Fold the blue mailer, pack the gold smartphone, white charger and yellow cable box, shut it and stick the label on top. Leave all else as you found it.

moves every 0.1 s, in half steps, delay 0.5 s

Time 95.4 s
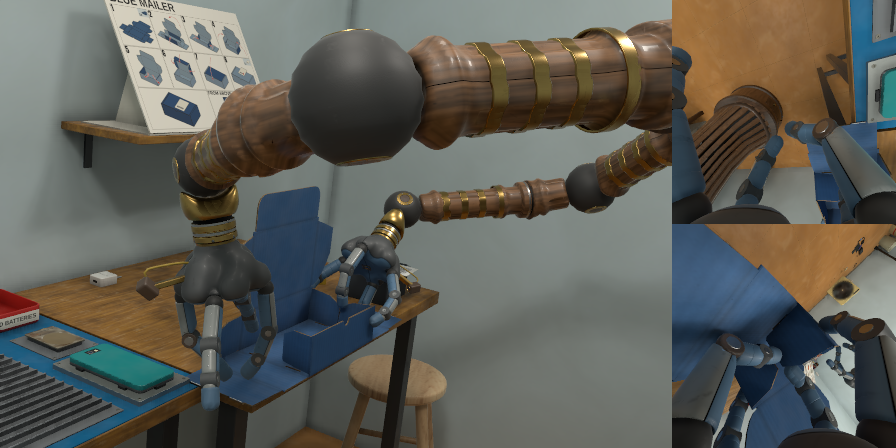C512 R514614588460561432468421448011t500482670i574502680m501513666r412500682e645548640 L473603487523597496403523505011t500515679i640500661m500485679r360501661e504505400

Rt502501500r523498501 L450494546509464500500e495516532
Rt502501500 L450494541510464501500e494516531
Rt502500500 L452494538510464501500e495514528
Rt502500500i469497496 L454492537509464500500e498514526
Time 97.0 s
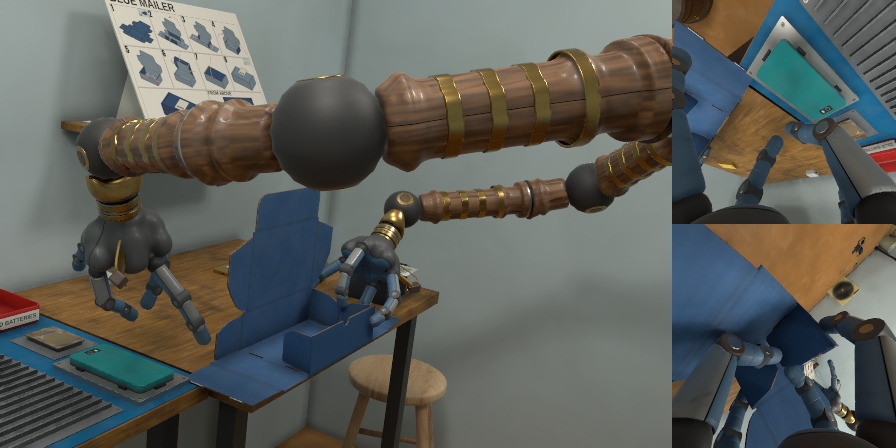C512 R514614588460561432468421448011t500483670i574502680m501513666r412500682e645548640 L430598522507591541448538424011t500515679i640500661m500485679r360501661e499514421

Rt502500500 L485506515509466500500
Rt502500500 L484514516507472501500
Rt502500500m501497498 L481528520504484500500
Rt502500500 L481540524503492501500e497522548
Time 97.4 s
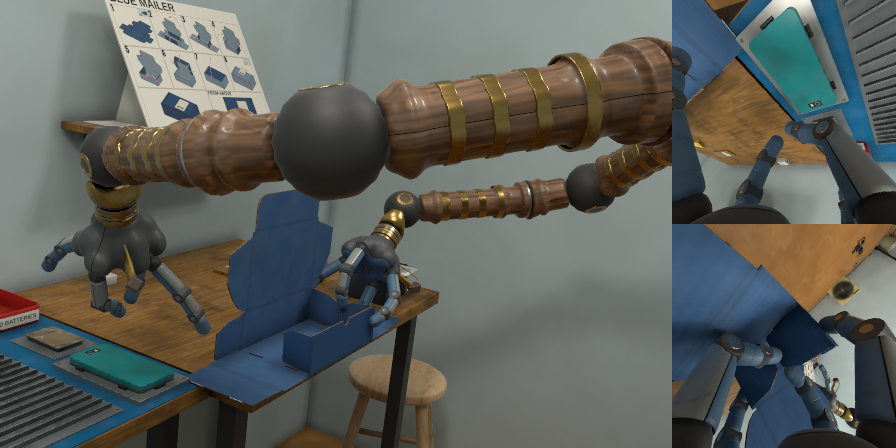C512 R514614588460561432468421448011t500482670i574502680m501513666r412500682e645548640 L424599526495588547471544415011t500515679i640500661m500485679r360501661e500516420

Rt502500500 L487542530
Rt502500500 L500534537
Rt502500500 L524522548
Rt502500500 L540506544498498501500
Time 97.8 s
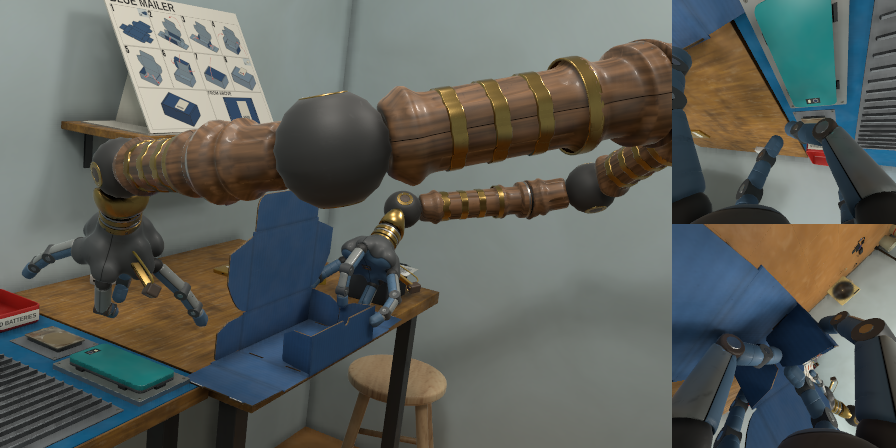C512 R514614588460561432468421448011t500482670i574502680m501513665r412500682e645548640 L419601530485585550492549413011t500515679i640500661m500485679r360501661e500517420

Rt502500500 L548498512498494501500e498488488
Rt502500501m502497499 L547496478496488502500e501478456
Rt502500500 L547496453495478503500e502472442
Rt502500500 L550496445494470501500e503470443
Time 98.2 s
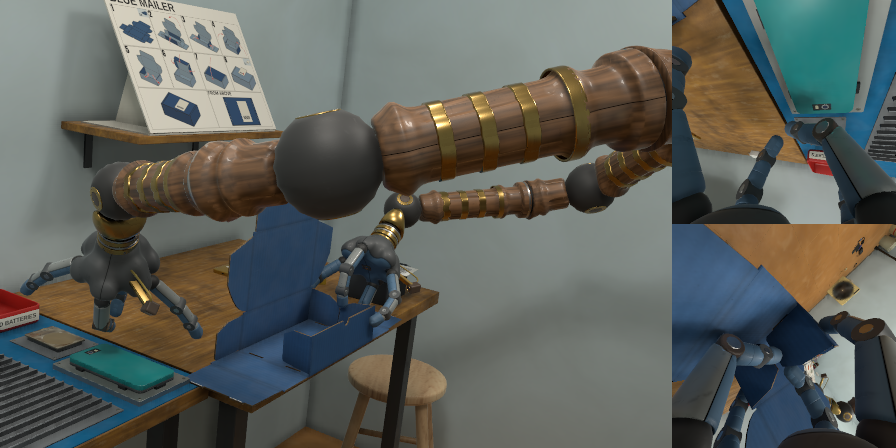C512 R514614588460561432468421448011t500482670i574502680m501513665r412500682e645548640 L418610538484585550493550413011t500515679i640500661m500485679r360501661e500522429

Rt502500500m501497498 L553496450494466501500i500501500
Rt502500500 L556498457491466500500i501502499
Rt502500501 L559500465491466500500
Rt502500500 L557500475493464499500i502502499
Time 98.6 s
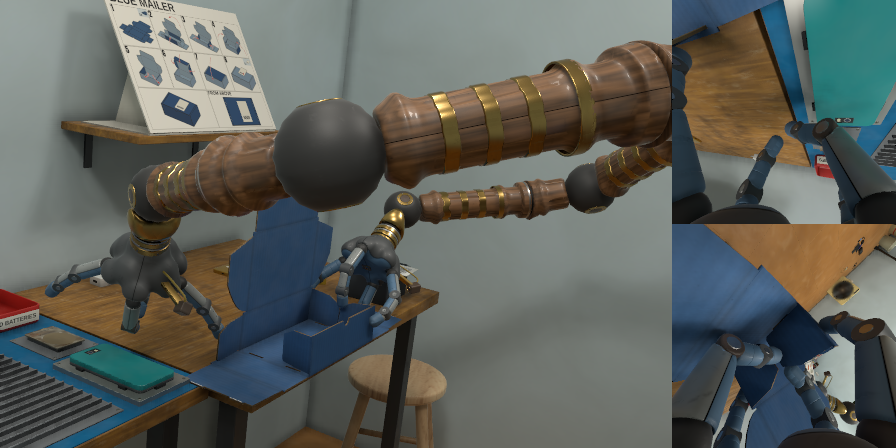C512 R514614588460561432468421448011t500483670i574502680m501513666r412500682e645548640 L428610538479586547499548412011t500515679i640500661m500485679r360501661e500519425

Rt502500500 L558504482494464497500i503501498e503512501
Rt502500500 L558506489495464496500e501518511
Rt502500500 L553506496498464496500i503498498e502526517
Rt502500500 L549508502500464496500i503497498e503532521
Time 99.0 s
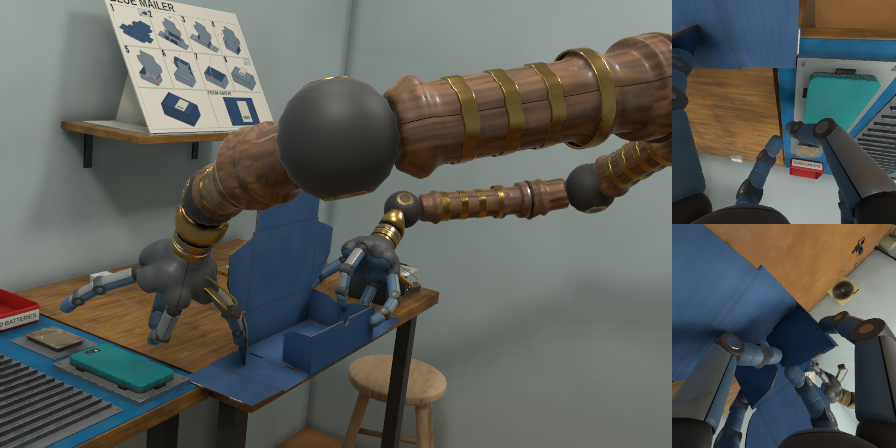C512 R514614588460561432468421448011t500482670i574502680m501513666r412500682e645548640 L439610527467588535521543412011t500515679i638500662m500485679r360501661e501514413

Rt502500500 L548510508502464495500i505494496e502534529
Rt502500500 L542508514502464495500i504494497e500534534
Rt502500500i469498496 L532506521503466496500e499530544
Rt502500500 L523506526503472496500i501499499
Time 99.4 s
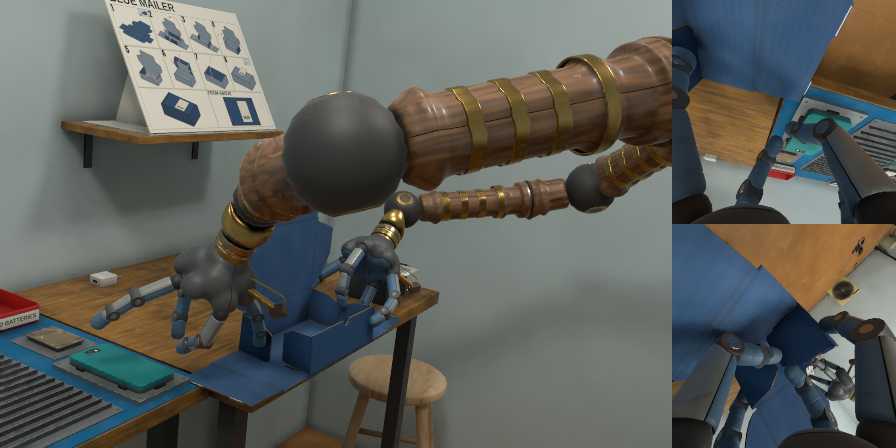C512 R514614588460561432468421448011t500482670i574502680m501513666r412500682e645548640 L450610523460589522545540421011t500515679i637502663m500485679r360501661e503517410

Rt502500500 L510504526501480497500i500503500
Rt502500500 L503502521499488498500i498506501
Rt502500501 Li498508501
Rt502500501 Li498507501
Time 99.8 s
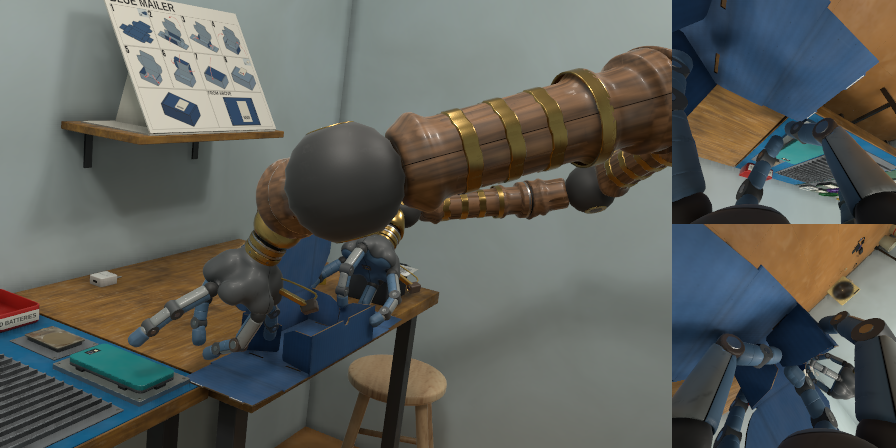C512 R514614588460561432468421448011t500482670i574502680m501513666r412500682e645548640 L459612524458590513566540436011t500515679i639497662m500485679r360501661e504524414

Rt502500500 Li499503500
Rt502500500 Li501497500
Rt502500500 Li502492499
Rt502500500 Li504492498
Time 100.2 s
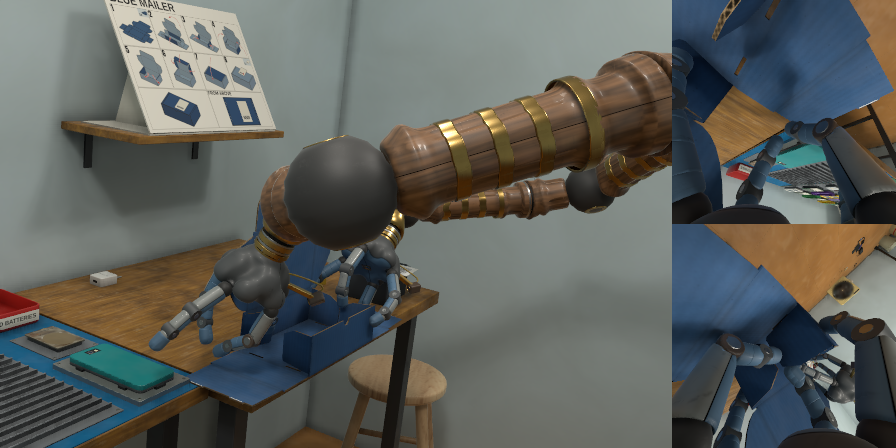C512 R514614588460561432468421448011t500482670i574502680m501513666r412500682e645548640 L461613529458590507574539446011t500515679i638501662m500485679r360501661e503528422

Rt502500500 Li503492498
Rt502500500 L501498497500502500500i503493498
Rt502500501 L498496488501508502500i500496500
Rt502500501 L495496478501516502500i497501502
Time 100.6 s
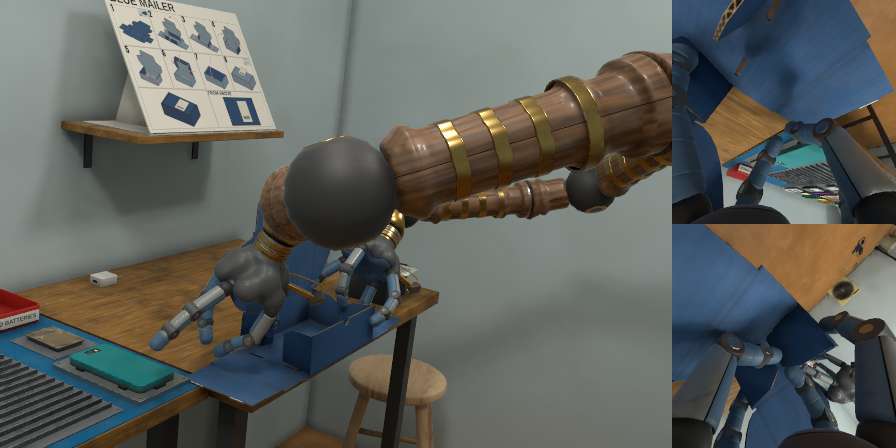C512 R514614588460561432468421448011t500483670i574502680m501513666r412500682e645548640 L461613529458590507574539445011t500515679i638504662m500485679r360501661e503528422

Rt502500500 L486494474499524503500i496507502
Rt502500500 L473492476497532504500i497511502e496468468
Rt502500500 L465490483497536504500i497511501
Rt502500500 L458488491499536503500i501502499
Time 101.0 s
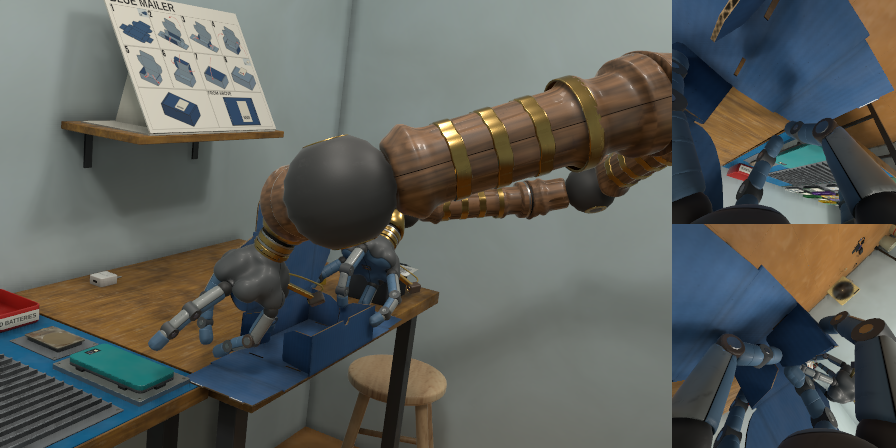C512 R514614588460561432468421448011t500483670i574502680m501513666r412500682e645548640 L461613529458590508573539444011t500515679i641495660m500485679r360501661e503528422

Rt502500500 L455488497499534503500i502496499
Rt502500500 L454484496499532503500i503494498
Rt502500500 L458478482499528503500
Rt502500500i469497496 L467474461501522502500e502464467
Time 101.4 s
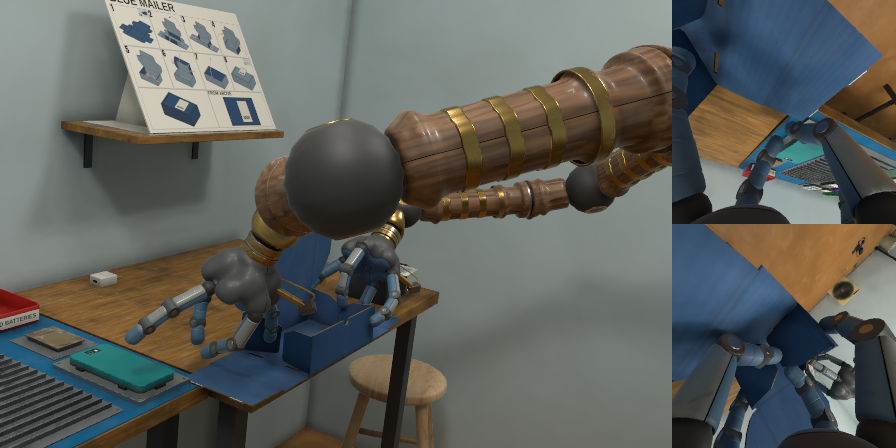C512 R514614588460561432468421448011t500483670i574502680m501513666r412500682e645548640 L457612524458589515559540430011t500515679i638503662m500485679r360501661e504523414

Rt502500500 L482472439501514502500e512468448
Rt502500500 L497474433504514503500e520474437
Rt502500500 L515482448505522504500
Rt502500500 L527490467505530504500
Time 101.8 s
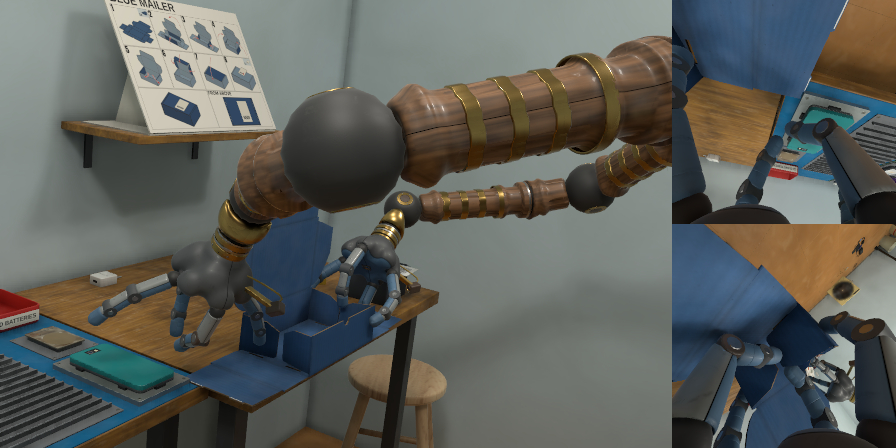C512 R514614588460561432468421448011t500483670i574502680m501513666r412500682e645548640 L447609523461589525538540417011t500515679i639501661m500485679r360501661e503516410

Rt502500500 L532494475506536506500
Rt502500500 L533494477506536506500
Rt502500500 L533494477506536506500e516472466
Rt502500500 L534494479506538506500
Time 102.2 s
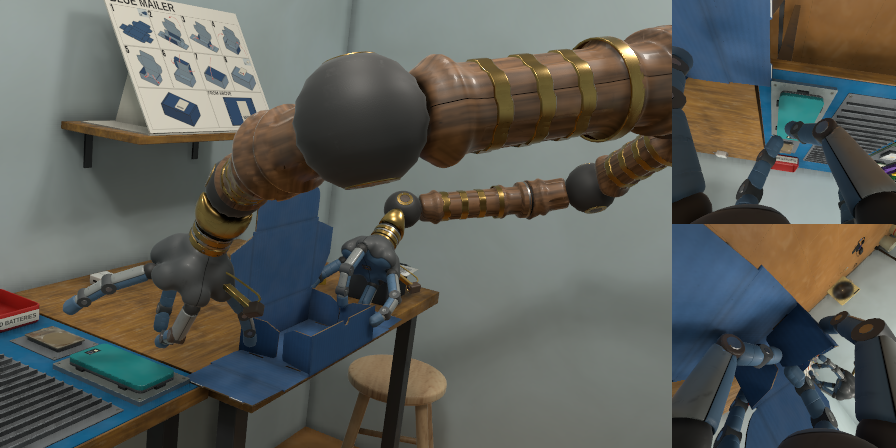C512 R514614588460561432468421448011t500482670i574502680m501513666r412500682e645548640 L444603511463588531525542413011t500515679i639500661m500485679r360501661e505509399

Rt502500500 L531494478506536506500
Rt502500500 L532494480506536506500
Rt502500501m501496498 L531494478506536506500
Rt502500501 L532494480506538506500
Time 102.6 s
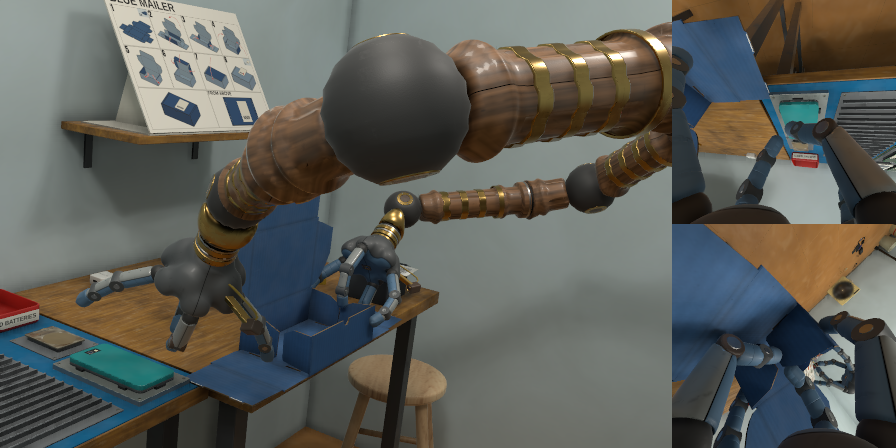C512 R514614588460561432468421448011t500482670i574502680m501513666r412500682e645548640 L451602506469585544500546411011t500515679i639500661m500485679r360501661e511505387

Rt502500500 L531494478506538506500
Rt502500500 L532494480505538504500
Rt502500500 L534494479505538504500
Rt502500500 L533494482506536506500
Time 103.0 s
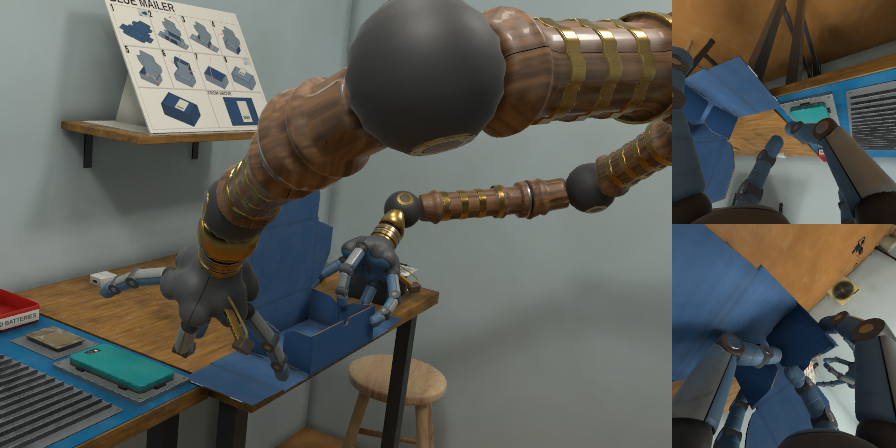C512 R514614588460561432468421448011t500482670i574502680m501513666r412500682e645548640 L458601502479581554473548417011t500515679i639500661m500485679r360501661e514498380

Rt502500500 L531494481507536508500
Rt502500500 L531494481504538507500e521542488
Rt502500500 L531494481504538507500e513532495
Rt502500500 L530496484506534506500e513530495
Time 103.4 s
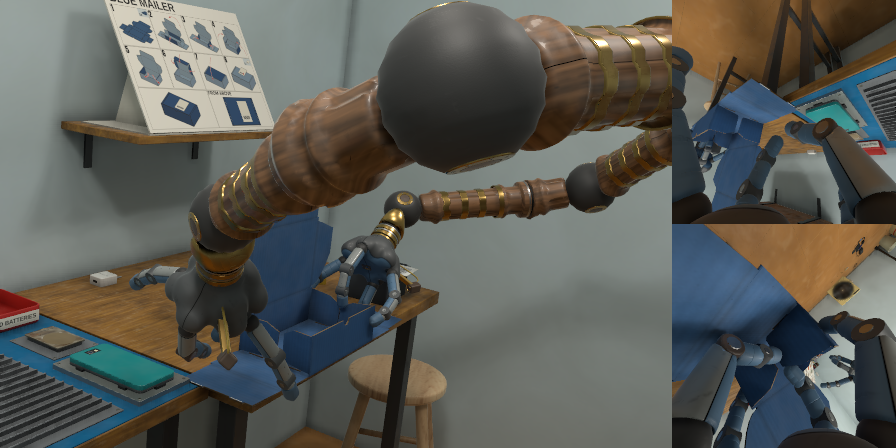C512 R514614588460561432468421448011t500482670i574502680m501513666r412500682e645548640 L465600497492578561449549430011t500515679i639500661m500485679r360501661e520500373

Rt502500500 L523496487505526504500
Rt502500500 L517496493503518501500
Rt502500500 L509498495
Rt502500500 L504498500500502500500
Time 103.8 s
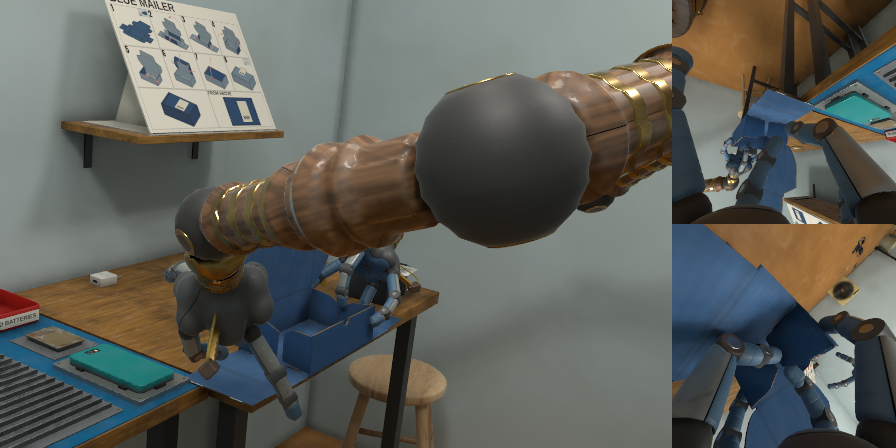C512 R514614588460561432468421448011t500482670i574502680m501513666r412500682e645548640 L472598493505576565429548449011t500515679i639500661m500485679r360501661e527510367

Rt502500500i469498496 L503498501
Rt502500500
Rt502500500 Lt500511499i492500506m500492500r502499501
Rt502500500 Li486500510r514499510
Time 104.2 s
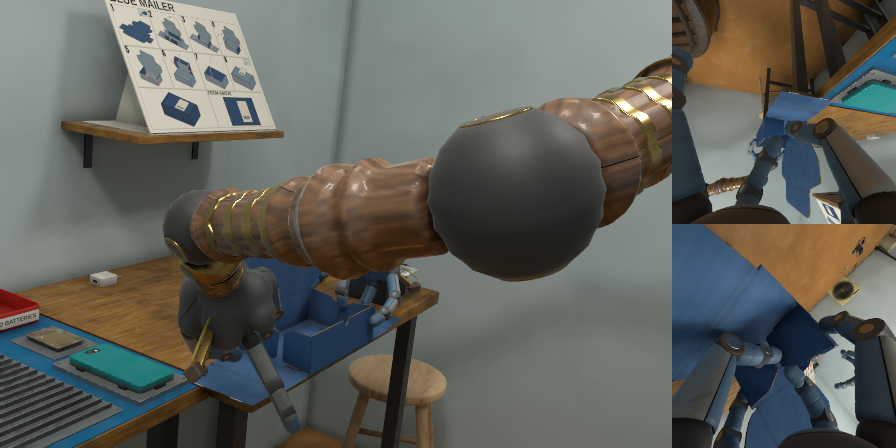C512 R514614588460561432468421448011t500482670i574502680m501513666r412500682e645548640 L477598490515574565420548464011t500515679i639500661m500485679r360501661e529515366

Rt502500500 Lt500512499i482500511m500492500r518500511
Rt502500500 Lt500515500i481500510m500492500r518500511
Rt502500500 Lt500516501i481499509m500492500r519500509
Rt502500500 Li481499508m500492500r519500508
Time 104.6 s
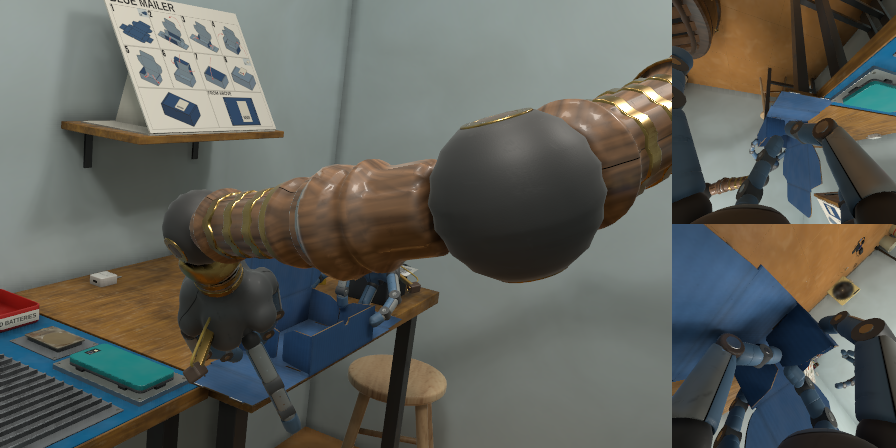C512 R514614588460561432468421448011t500482670i574502680m501513666r412500682e645548640 L477598490515574565420548464011t500515679i639500661m500485679r360501661e529515366

Rt502500500 Li480500506m500492499r520500507
Rt502500500 Lt500502500i480500505m500491499r520500506
Rt502500500m502497497 Li480500504m500490500r520500505
Rt502500500 Li480500503m500491501r520500504
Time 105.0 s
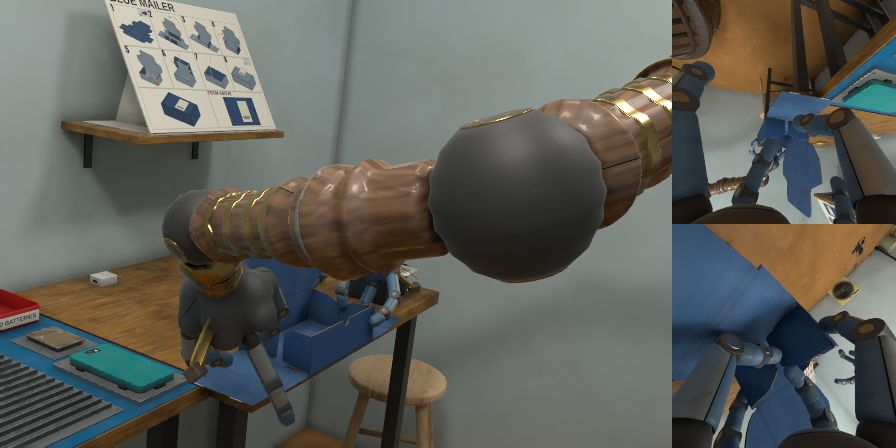C512 R514614588460561432468421448011t500482670i574502680m501513666r412500682e645548640 L477598490515574565420548464038t500533678i619501673m500475679r378500672e529515366

Rt502500501 Li480500502r520500503
Rt502500500 Li480500501r520500502
Rt502500500m501497498 Li480500500r520500500
Rt502500500 Li480500499r520500499
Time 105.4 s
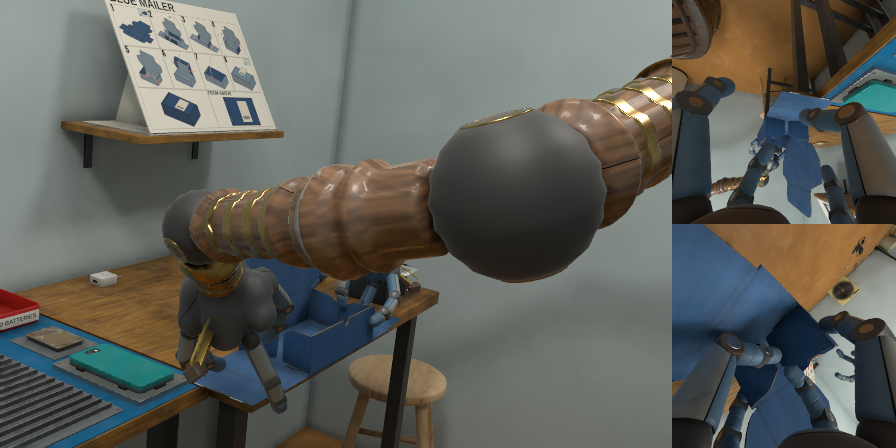C512 R514614588460561432468421448011t500482670i574502680m501513666r412500682e645548640 L477598490515574565420548464057t500542679i595500681m500465678r402500681e529515366

Rt502500500 Li480500498r520500498
Rt502500500 Li483500497r519500497
Rt502500500 L501500502i487500497r514500497
Rt502500500 Li492500497r510500496
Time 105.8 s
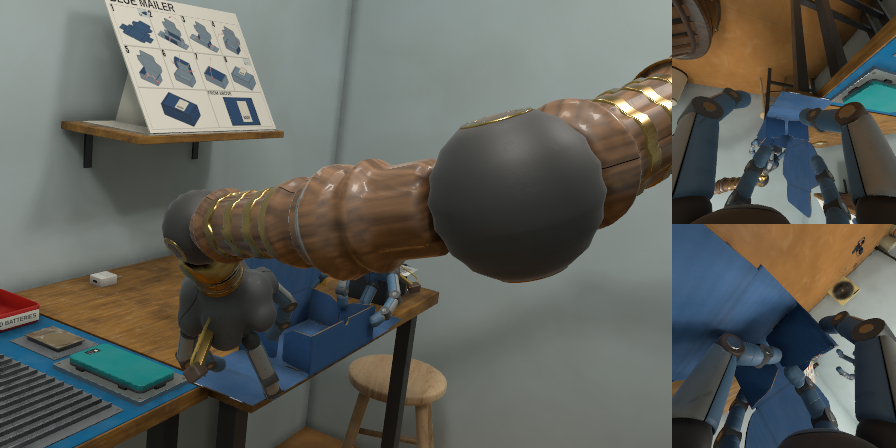C512 R514614588460561432468421448011t500482670i574502680m501513665r412500682e645548640 L477598490515574565420548464064t500542679i571500684m500458679r426500684e529515366

Rt502500501
Rt502500500 L503498501
Rt502500500i479498498m502498499r521498500
Rt502495503i487498500m502503503r514498501
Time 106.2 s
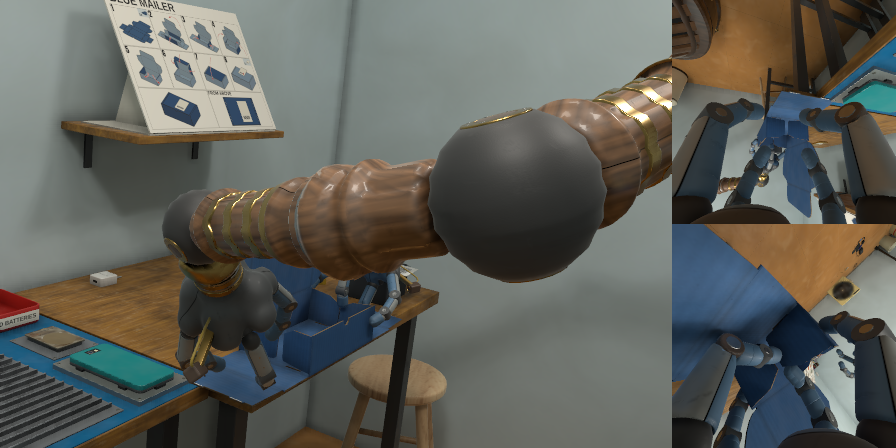C512 R514614588460561432468421448011t500482670i574502680m501513665r412500682e645548640 L477598490515574565420548464064t500542679i548500681m500458679r450500682e529515366

Rt501493505i493498501m503508505r508498501
Rt500492504i497498500m499514508r506500500
Rt500494502i500498500m498514507r503500500
Rt500496501i501498500m497511505r501499500
Rt500500501i497499499m499503502r503499499
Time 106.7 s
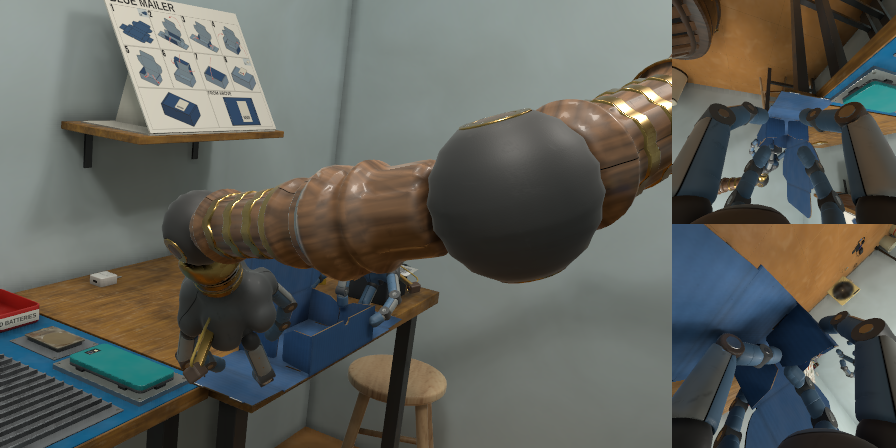C512 R514614588460561432468421448011t500482670i574502680m501513665r412500682e645548640 L477598490515574565420548464064t500542679i542500679m500458679r457500679e529516366

Rt500502501i498499499m500500501
Rm500499501
Rt500502501m500499501
Rt500502500i497500500m500498500r504499500
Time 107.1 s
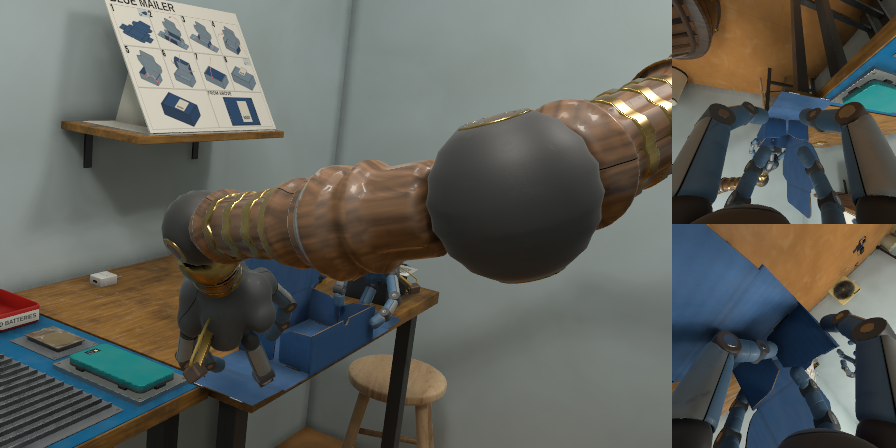C512 R514614588459561433468421448034t500473675i577501680m501527674r412501682e645548640 L477598490515574565420548464064t500542679i542500679m500458679r458500679e529516366

Rt500502500m500498500 L504500500
Rt500502500i496500500m500498500 L509510500504496500500
L514524497512492500500
L523542492522488499500e556576481
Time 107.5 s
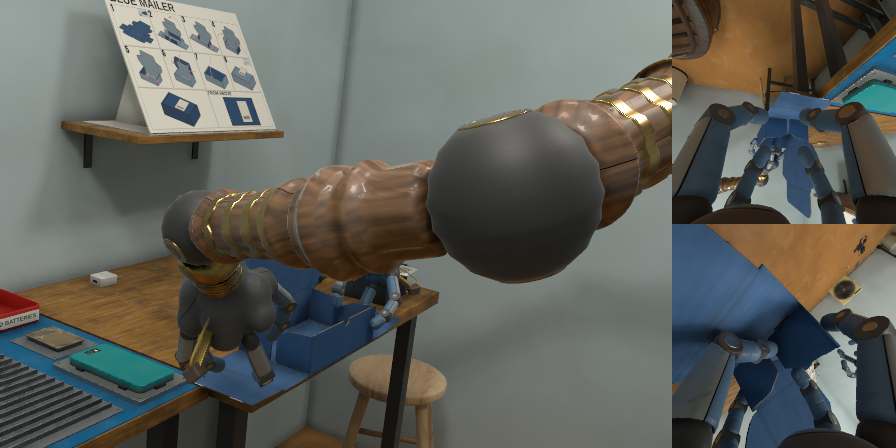C512 R514614587459561433468421448034t500474676i578500679m500528675r412501680e645548640 L477598490515574565420548464064t500542679i542500679m500458679r458500679e529515366

L529556491529482498500
L534562491530480497500
L533562493530482497500
L531566494529482498500e597612515
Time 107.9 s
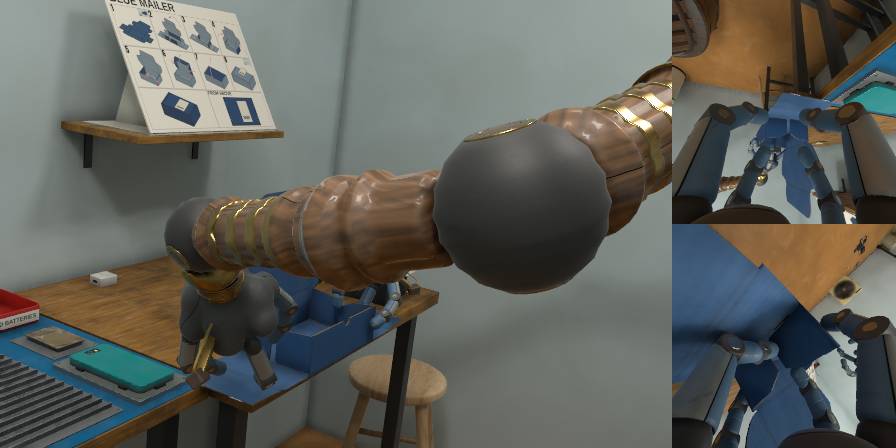C512 R514614588459561433468421448031t500476677i578501679m500526676r412500680e645548640 L478600490514573567420549464064t500542679i542500679m500458679r458500679e531517366

L526572497524484498500e587598525
L519584505515490498500e559584541
L511592512506496499500e527568549
L507584521502498499500e506550547
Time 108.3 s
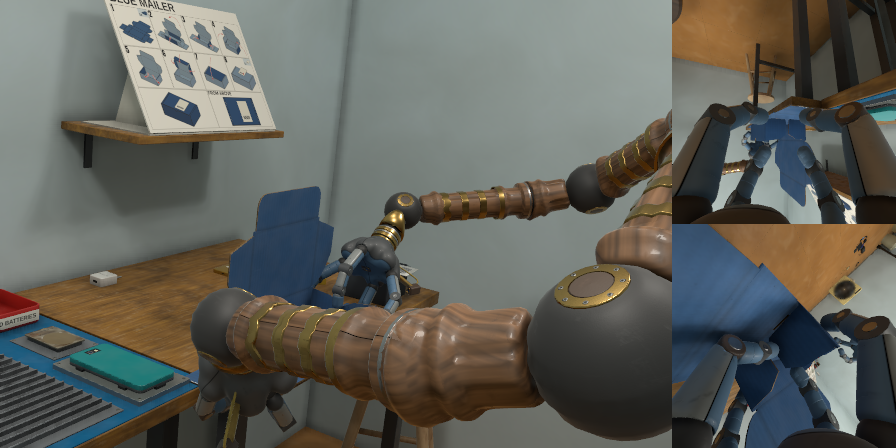C512 R514614587459562433468421448030t500477677i577501679m500526676r412500680e645548640 L483612489506556582426558466064t500542679i542500679m500458679r458500679e548537361

L507564533e493536541
L507532542e486518528
L508502544e481502515
L508470532
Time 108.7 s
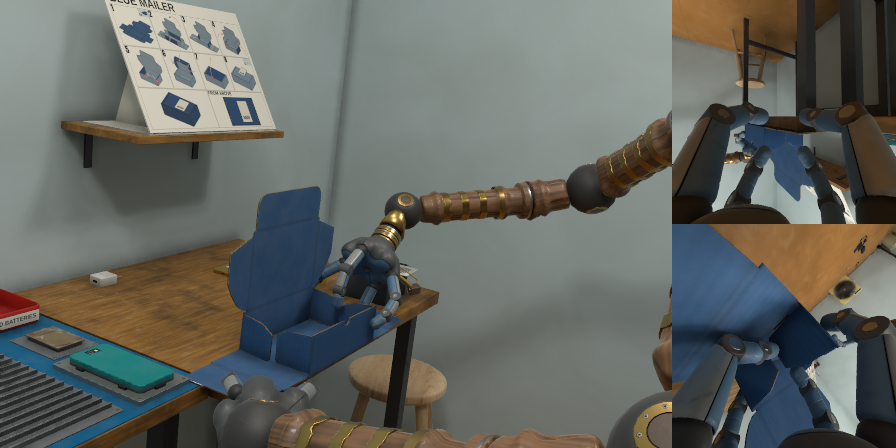C512 R514614588459561433468421448030t500477677i577500679m500526676r412500680e645548640 L488628489498543590430564468064t500542679i542500679m500458679r458500679e567560366

L506448515
L504434507496500500500e474456469
L503430505493502499500r500499501e460442465
L505430509489508501500e442434470
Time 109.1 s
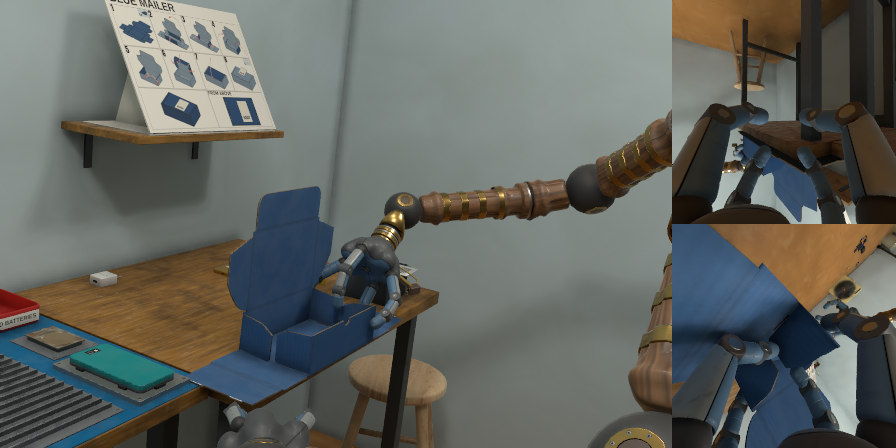C512 R514614588459561433468421448030t500477677i578501679m500526676r412500680e645549640 L489640497498542591430565469064t500542679i542500679m500458679r458500679e568569375

L506432511485516502500e428426481
Ri497499500 L504434516482522501500r500498501e410416495
L502440520480526502500r500498500e401412511
L500448525478530505500r500498499
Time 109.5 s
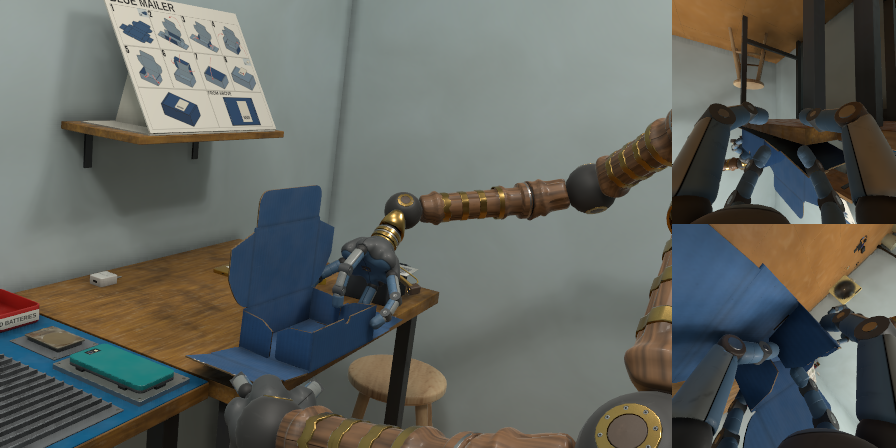C512 R514614588459561433468421448030t500477677i577501679m500526676r412500680e645548640 L489629500498544590431564467064t500542679i542500679m500458679r458500679e564563371

L497454527476530506500
L496458530476528506500r498499498
L492460532479528507500r497500499
L493464536478528510500r495501500e418430566
